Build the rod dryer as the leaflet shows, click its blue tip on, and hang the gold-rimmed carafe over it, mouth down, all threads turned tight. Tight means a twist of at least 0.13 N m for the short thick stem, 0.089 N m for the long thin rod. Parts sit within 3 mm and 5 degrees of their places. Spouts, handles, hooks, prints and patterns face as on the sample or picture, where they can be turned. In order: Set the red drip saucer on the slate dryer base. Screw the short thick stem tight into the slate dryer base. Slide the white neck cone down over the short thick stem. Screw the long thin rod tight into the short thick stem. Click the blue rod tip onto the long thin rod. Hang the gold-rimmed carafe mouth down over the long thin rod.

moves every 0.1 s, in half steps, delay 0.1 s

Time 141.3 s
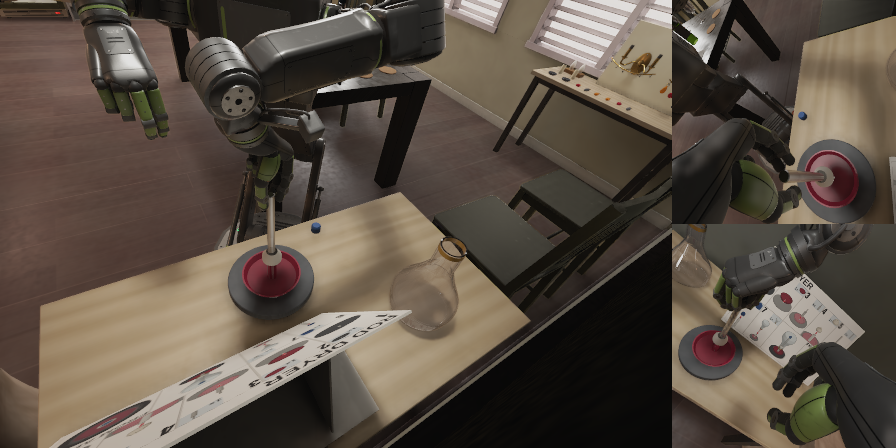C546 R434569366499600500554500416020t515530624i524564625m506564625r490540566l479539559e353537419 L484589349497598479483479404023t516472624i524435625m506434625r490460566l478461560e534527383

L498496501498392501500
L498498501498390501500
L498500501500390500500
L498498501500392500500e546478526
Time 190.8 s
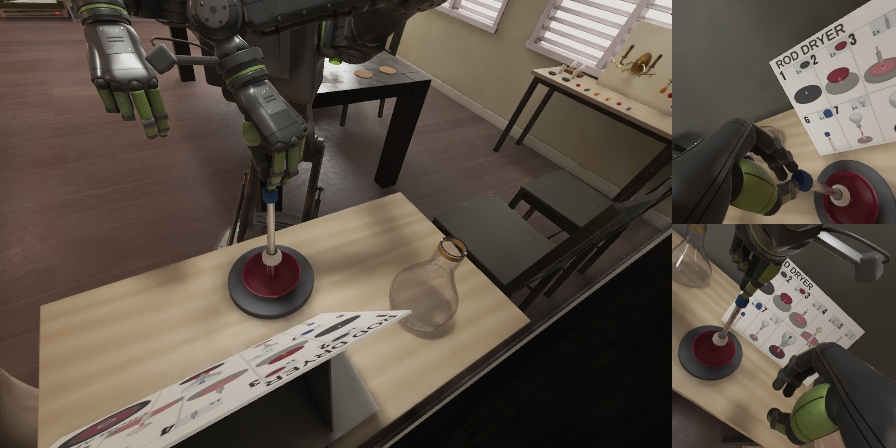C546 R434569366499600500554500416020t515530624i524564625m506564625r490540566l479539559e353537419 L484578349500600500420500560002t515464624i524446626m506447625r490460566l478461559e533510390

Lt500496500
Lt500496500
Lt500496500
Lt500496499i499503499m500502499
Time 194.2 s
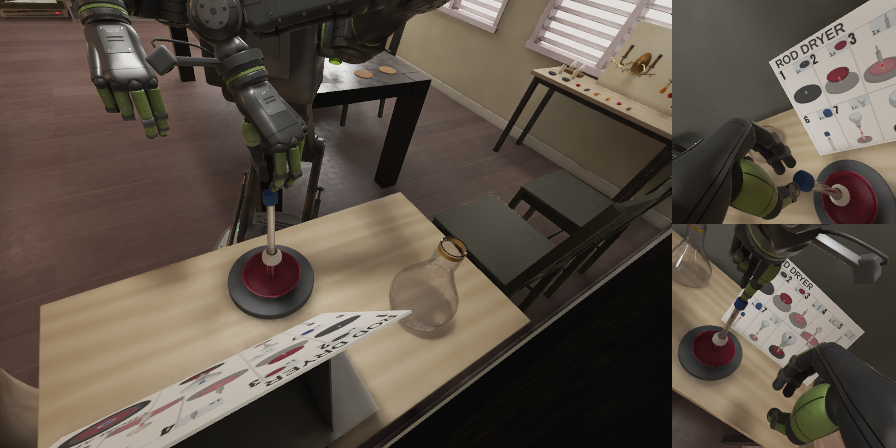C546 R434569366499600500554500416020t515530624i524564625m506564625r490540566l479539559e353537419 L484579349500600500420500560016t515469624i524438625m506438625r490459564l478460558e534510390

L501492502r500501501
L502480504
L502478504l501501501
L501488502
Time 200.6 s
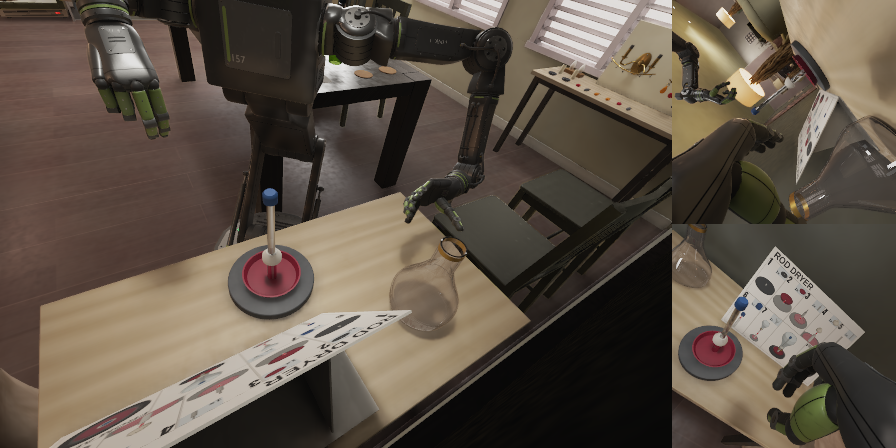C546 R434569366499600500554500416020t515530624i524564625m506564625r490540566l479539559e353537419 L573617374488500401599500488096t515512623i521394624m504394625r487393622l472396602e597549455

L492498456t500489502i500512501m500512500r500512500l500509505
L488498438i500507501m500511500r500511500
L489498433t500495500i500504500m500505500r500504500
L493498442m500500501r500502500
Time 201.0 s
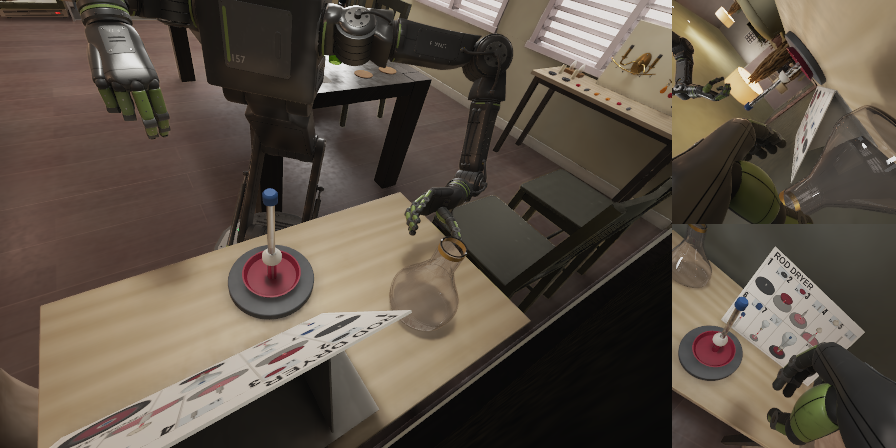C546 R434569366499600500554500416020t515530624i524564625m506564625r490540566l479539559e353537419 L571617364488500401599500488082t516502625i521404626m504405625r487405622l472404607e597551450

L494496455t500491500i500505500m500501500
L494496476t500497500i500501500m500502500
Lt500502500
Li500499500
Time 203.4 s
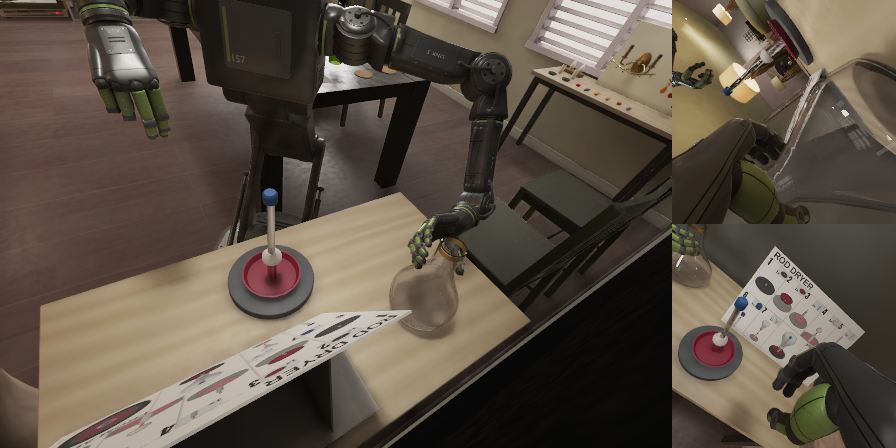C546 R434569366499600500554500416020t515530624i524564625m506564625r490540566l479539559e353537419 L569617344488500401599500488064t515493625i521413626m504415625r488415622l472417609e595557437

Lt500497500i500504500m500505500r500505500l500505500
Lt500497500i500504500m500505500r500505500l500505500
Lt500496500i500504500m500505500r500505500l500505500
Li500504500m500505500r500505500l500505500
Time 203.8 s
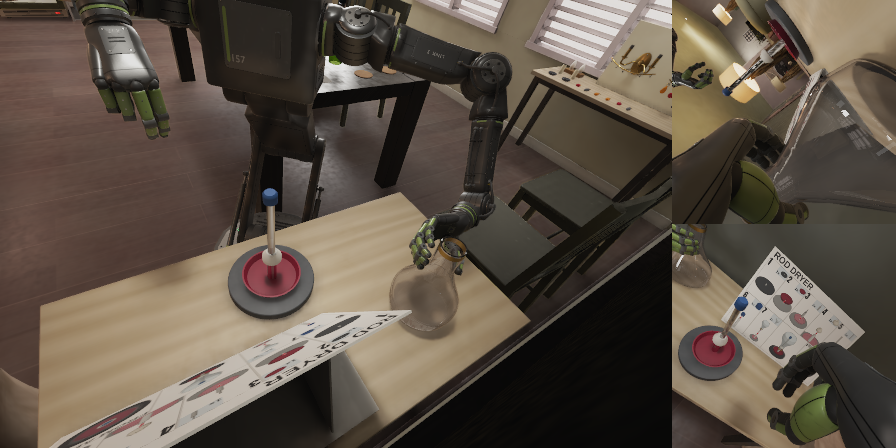C546 R434569366499600500554500416020t515530624i524564625m506564625r490540566l479539559e353537419 L569617344488500401599500488055t515490625i521418626m504422626r488421622l472424609e595557437

Lt499500500i500500499m500501500r500504500l500501500
Lt500484498i500508499m500504499l501497500
Lt502467493i500516498m500508498r500504499
Lt504455486i500523496m500512496r500506499
Lt504458487m500513496
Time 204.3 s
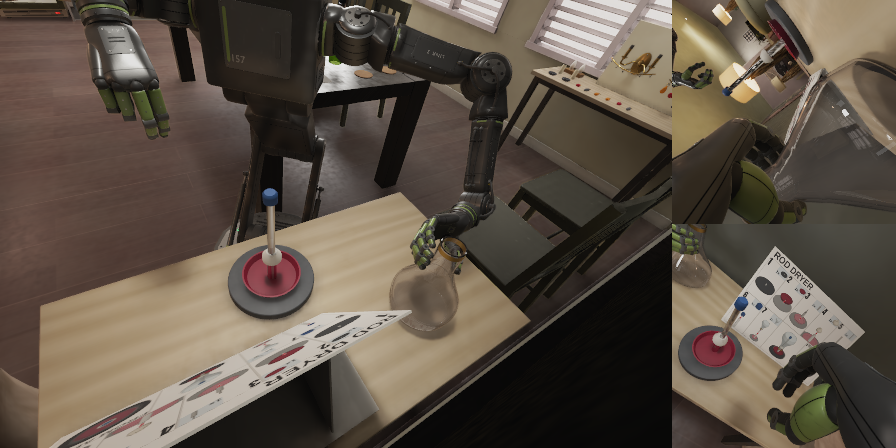C546 R434569366499600500554500416020t515530624i524564625m506564625r490540566l479539559e353537419 L569617344488500401599500488049t515486624i521420625m504423625r487424622l473424609e595557437

Lt504456485i500526494m500516495l500504500
Lr500507498
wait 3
L499470503501500502500
L496444502504502505500
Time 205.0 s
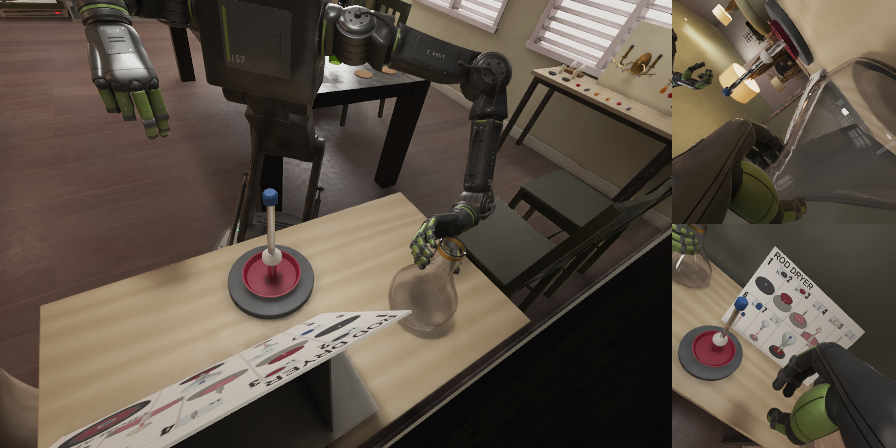C546 R434569366499600500554500416020t515530624i524564625m506564625r490540566l479539559e353537419 L568617344488500401599500488049t515485624i521420625m504423625r487424621l473427609e595557437

L489428500510504513500
L485430500518504521500
L480436498522506525500
L479442496524506526500
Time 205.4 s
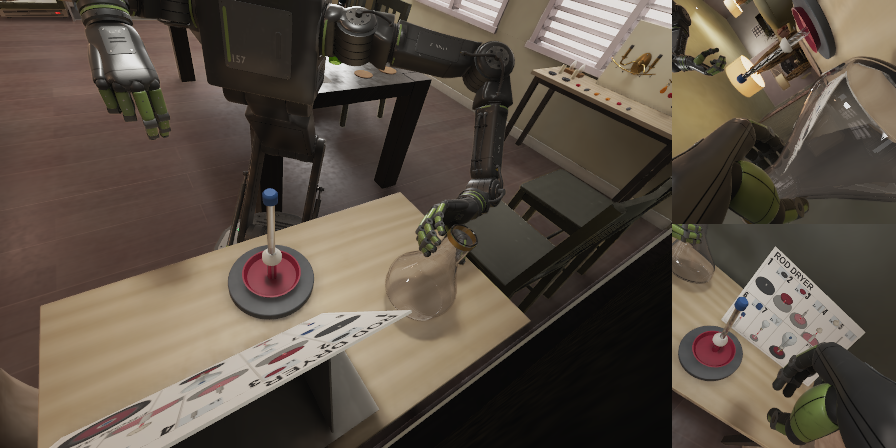C546 R434569366499600500554500416020t515530624i524564625m506564625r490540566l479539559e353537419 L567604343486509401598512487048t518485624i521420625m504424625r487425621l473428609e596552445

L481446495526506526500t499456485m501515496r501505500
L483444496526506526500
L482444499527504528500
L482446499527504528500l500502500
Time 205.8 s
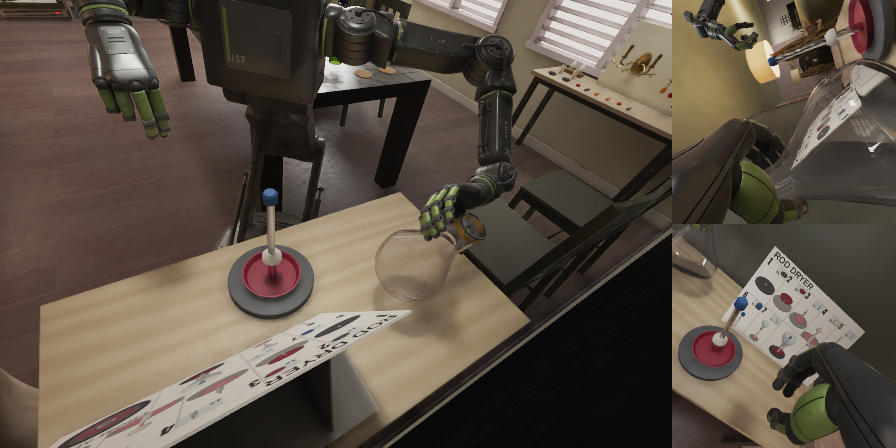C546 R434569366499600500554500416020t515530624i524564625m506564625r490540566l479539559e353537419 L563594342478525406594533487049t516486624i522421625m505424625r488424622l473427609e597551448

L481446497526504526500
L481446497526506526500
L483446496527504528500
L483448496527504528500t503455485i499524495
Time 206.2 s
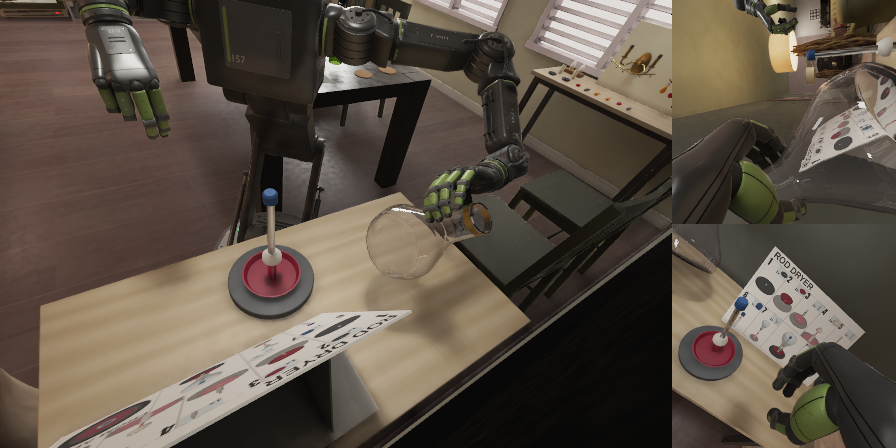C546 R434569366499600500554500416020t515530624i524564625m506564625r490540566l479539559e353537419 L559584341470538413585552493049t515486624i522422625m505424625r489424622l473427609e597550449

L481446497529504527500
L481446497529504527500
L481448497528504525500
L481450497528504525500
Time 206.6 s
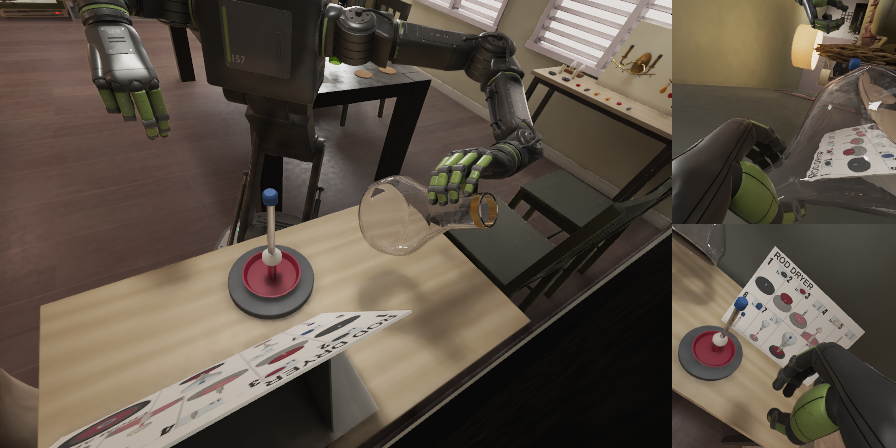C546 R434569366499600500554500416020t515530624i524564625m506564625r490540566l479539559e353537419 L555574340459548422574568503049t514487624i522422626m505425625r489425622l473427609e597549448

L480454500529504527500
L478458501531504526500t506454485i499521495m499514496r499506499
L473464503531504526500
L470470506531504526500t508454485
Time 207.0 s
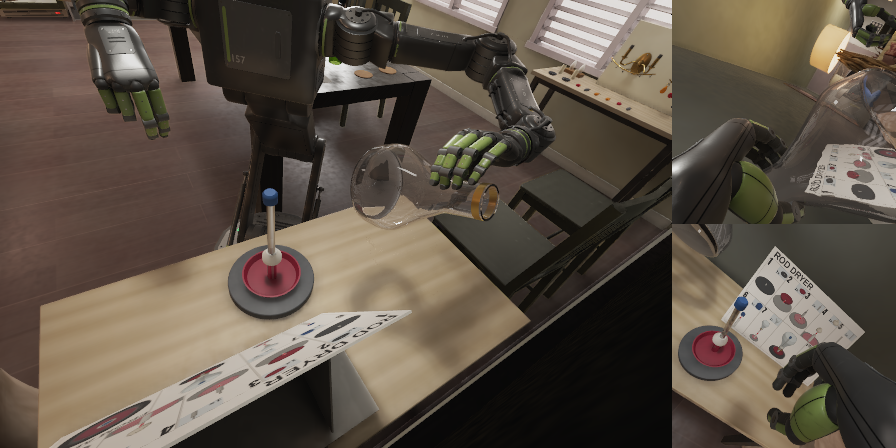C546 R434569366499600500554500416020t515530624i524564625m506564625r490540566l479539559e353537419 L550566339448555435561578517049t512488624i522423626m504425625r488425622l473427609e596549446

L465476511530504524500
L464480511530504524500
L460486513531502526500
L456490515533502525500
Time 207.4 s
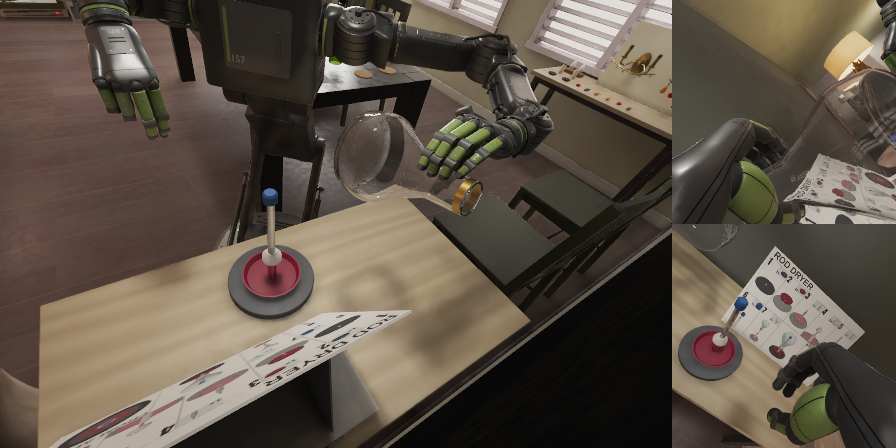C546 R434569366499600500554500416020t515530624i524564625m506564625r490540566l479539559e353537419 L543562341437557448548582532049t513488624i521423626m504425625r488425621l473427609e596549445

L455492517533504525500t509453485i499521495
L455496517533504525500
L455496517533504525500
L454496515532504523500
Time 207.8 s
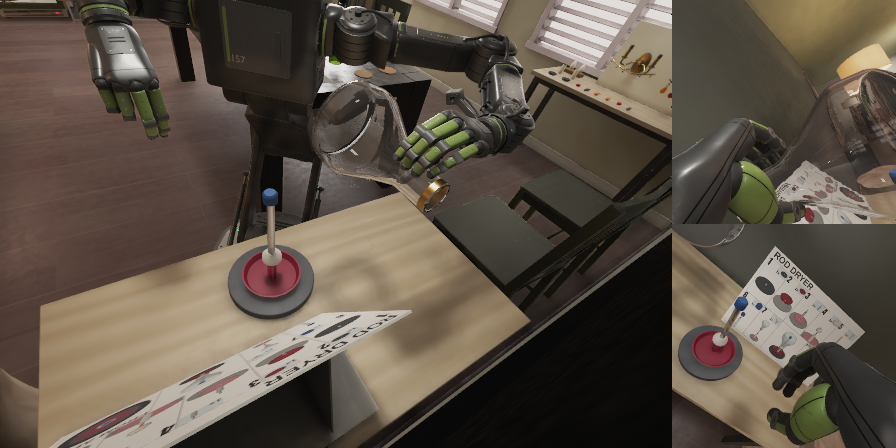C546 R434569366499600500554500416020t515530624i524564625m506564625r490540566l479539559e353537419 L533562344426555463534580550049t514488624i521423626m504425625r488425621l473427609e596550444

L452496516534504523500
L453498518534504523500
L455496517532504523500
L455496517532504523500
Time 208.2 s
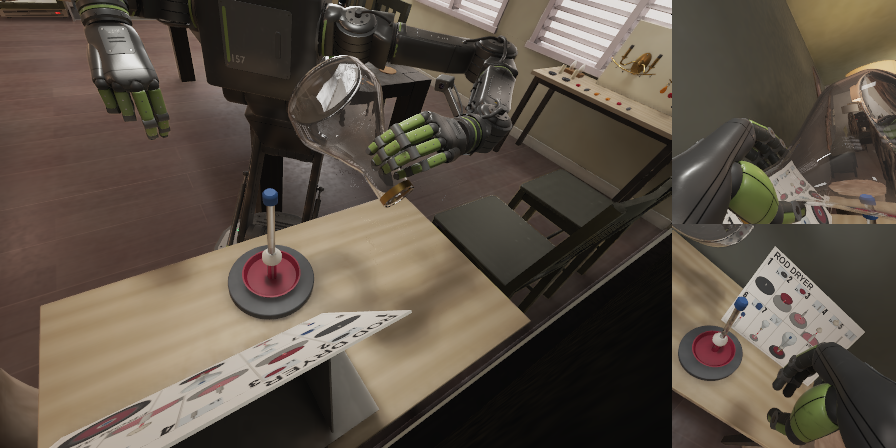C546 R434569366499600500554500416020t515530624i524564625m506564625r490540566l479539559e353537419 L523562347417550475525572565049t514488624i521423626m504425625r488425621l473427609e596550443

L455496517534504523500
L454498515533504521500
L454498513533504521500t510453485
L454498513533504521500
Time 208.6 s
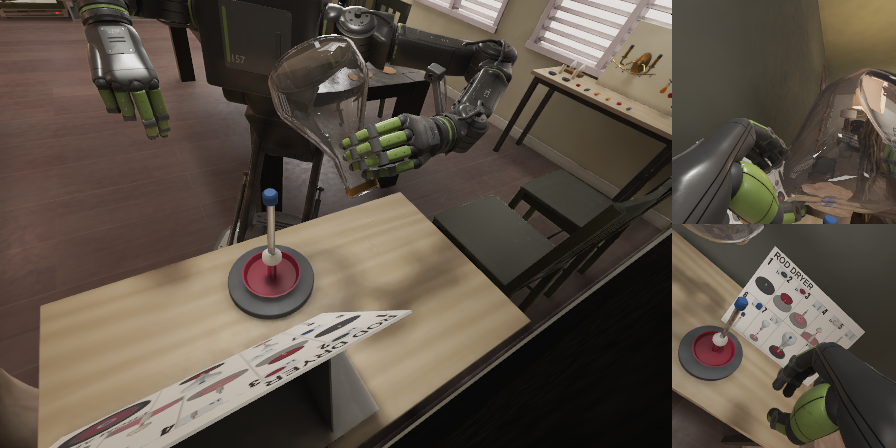C546 R434569366499600500554500416020t515530624i524564625m506564625r490540566l479539559e353537419 L512562350409539490515557581049t514488624i520423626m504425625r487425621l473428609e595552439

L452498510533504521500
L452498505533504521500
L452498501533506521500t507453484l499500500
L454498498533506521500e489508464
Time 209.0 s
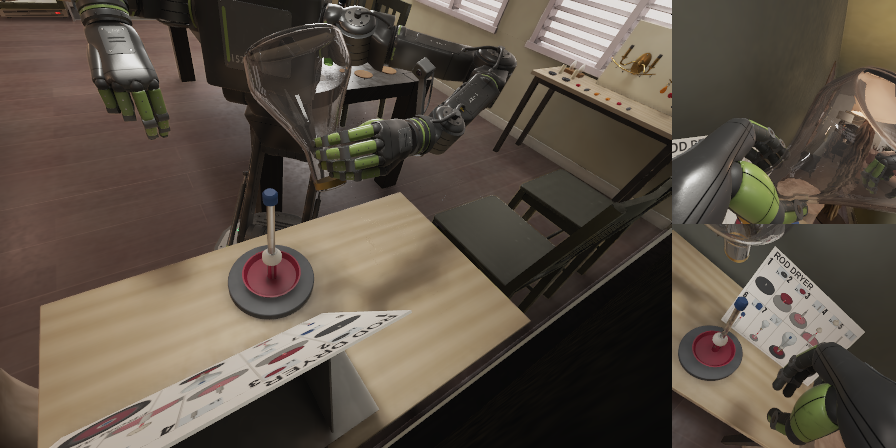C546 R434569366499600500554500416020t515530624i524564625m506564625r490540566l479539559e353537419 L502562352403526500511538592049t517488624i520422626m504425625r487426621l473429609e594555433

L452498495532504519500e486506458
L452498490532504519500
L452500490532504519500
L455500491529504518500t505454484i500523494
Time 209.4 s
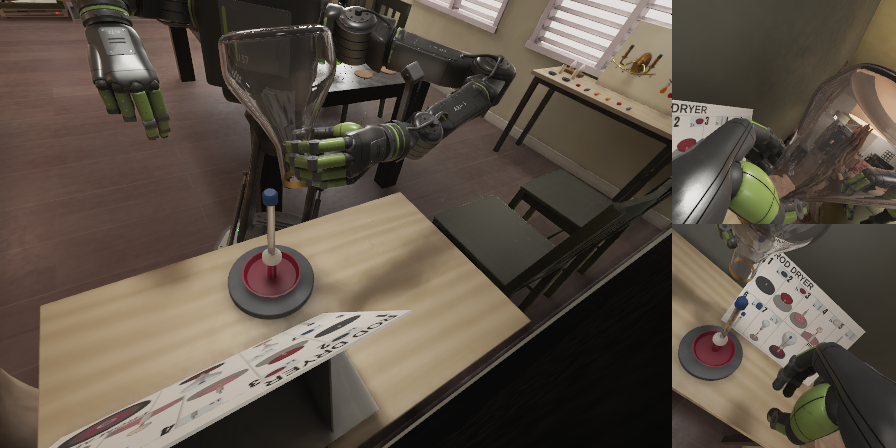C546 R434569366499600500554500416020t515530624i524564625m506564625r490540566l479539559e353537419 L492562350401511509510517598049t517487624i520422626m503425625r487426621l472428609e591557425

L465510493523504512500
L479518496514502507500
L489512500506502504500t503455485i501525494l501500500
L497502503501500502500
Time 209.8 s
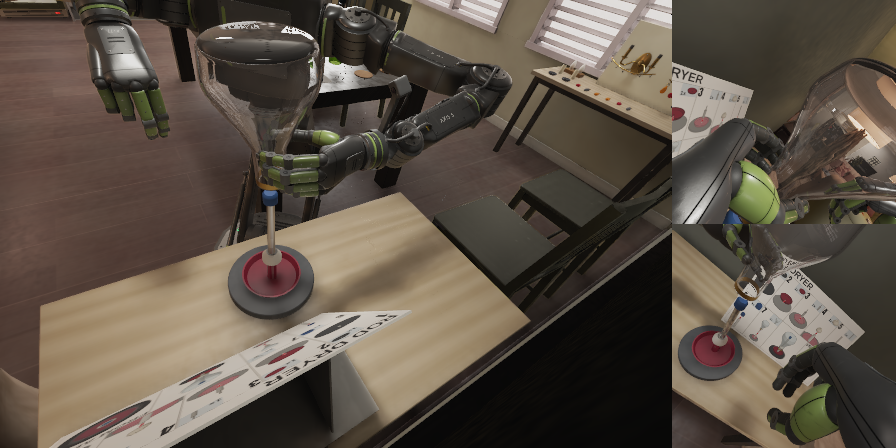C546 R434569366499600500554500416020t515530624i524564625m506564625r490540566l479539559e353537419 L486564348401501512512504599048t519486624i519421625m503425625r487427621l472428609e588559420

hold
Lt501455485l500501500
hold
hold
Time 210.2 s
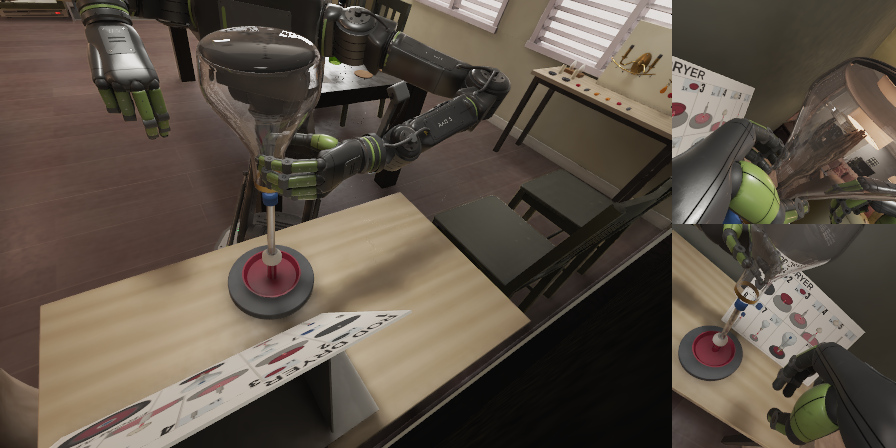C546 R434569366499600500554500416020t515530624i524564625m506564625r490540566l479539559e353537419 L485565348401500512512503599048t517486624i519421625m503425625r487426621l473429609e588560420

L499504503494500502500
L502514504492500506500
L502526504492500508500
L502534504493500505500
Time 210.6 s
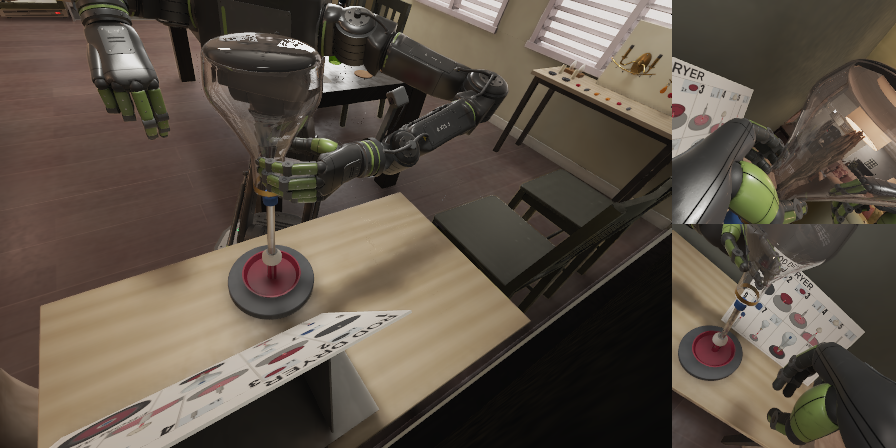C546 R434569366499600500554500416020t515530624i524564625m506564625r490540566l479539559e353537419 L486568348401498512512507599048t516486624i519421625m503425625r487426621l473429609e588564421

L500548504495500504500
L499560503t502455486r501506499l500499500
L497566503500500500500
L497566503
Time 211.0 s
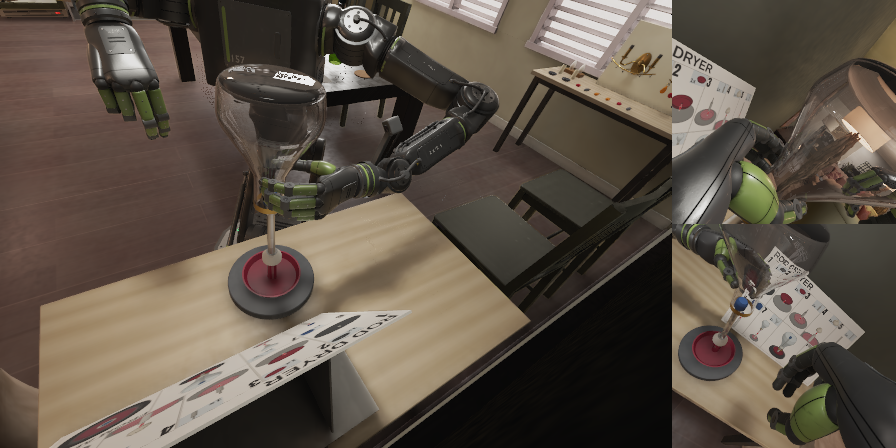C546 R434569366499600500554500416020t515530624i524564625m506564625r490540566l479539559e353537419 L486580348401496512511510599049t515487624i519422625m503425625r487425622l473428609e586571420

L497566503t504455485i501523495r500506499l500502500
L499566503
L499566503t507454485m501514496
L497566503
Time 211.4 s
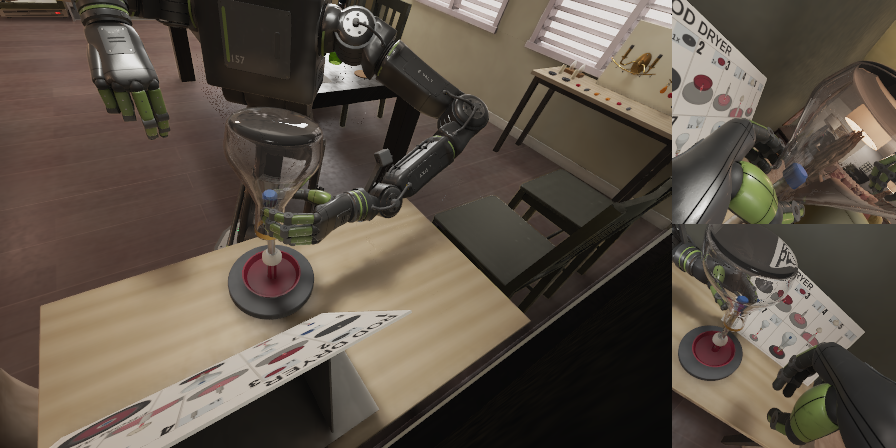C546 R434569366499600500554500416020t515530624i524564625m506564625r490540566l479539559e353537419 L486593348401497512511510599049t512487624i520422625m503425625r487425622l473428609e584577420

L496560502l500501500
L498550501
L499536503
L497522503
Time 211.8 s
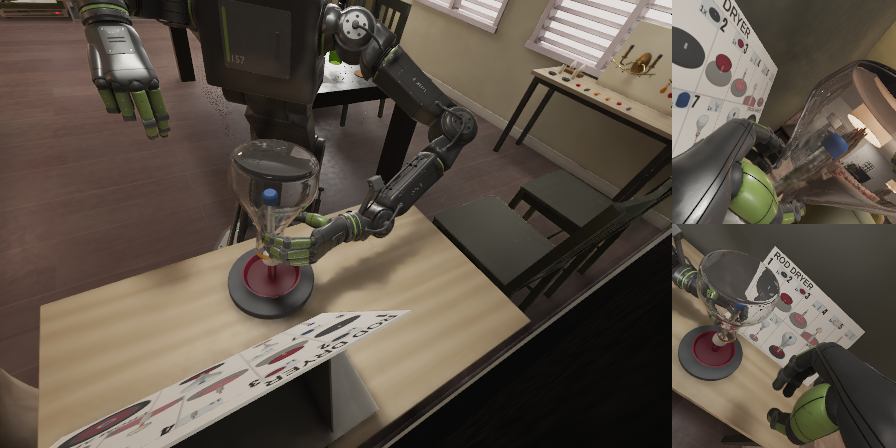C546 R434569366499600500554500416020t515530624i524564625m506564625r490540566l479539559e353537419 L486608348401497512512510599049t513487624i520422625m504425625r487425622l473428609e580584419

L497518503
L498514501
L500516500
L500518500
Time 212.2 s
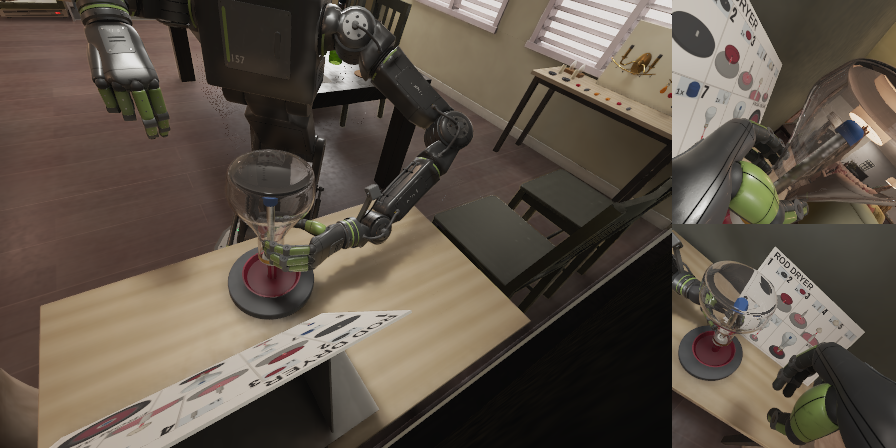C546 R434569366499600500554500416020t515530624i524564625m506564625r490540566l479539559e353537419 L486613349401497512512510599048t518487624i520422625m504426625r487427621l473429609e578586418

L497514499
L497512499
L498504501
Lt500454485l500499500
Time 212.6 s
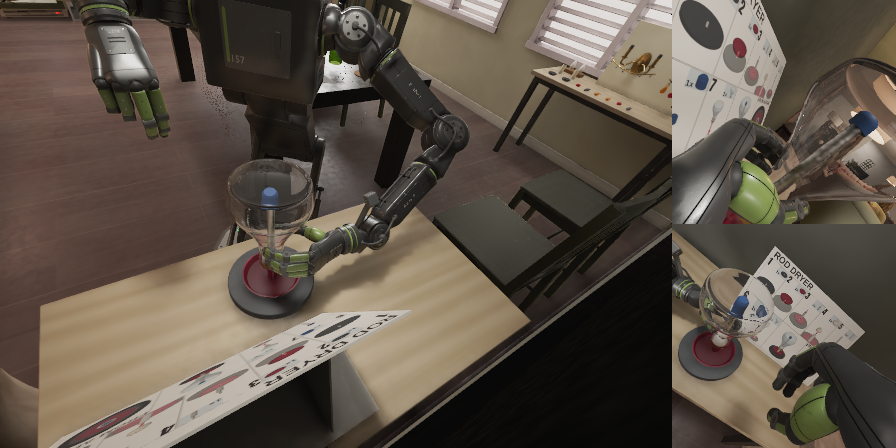C546 R434569366499600500554500416020t515530624i524564625m506564625r490540566l479539559e353537419 L486617349401497512512509599049t518487624i520422625m504426625r487427621l473429609e577588418

hold
hold
L498498501500500500500
L497500499
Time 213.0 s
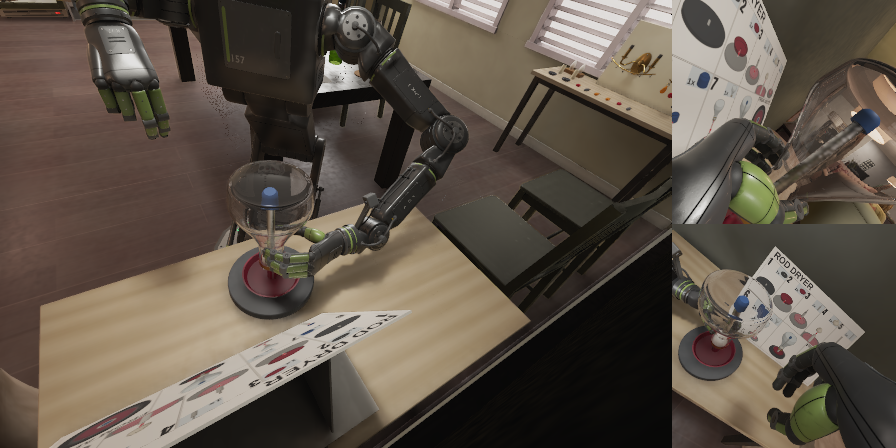C546 R434569366499600500554500416020t515530624i524564625m506564625r490540566l479539559e353537419 L486617349401497512512509599049t517487624i520422625m504426625r487427621l473428609e577588418

L497500499502500499500t500454485i501523495l500501500
L497500499
L500500500
L500500500500500500500
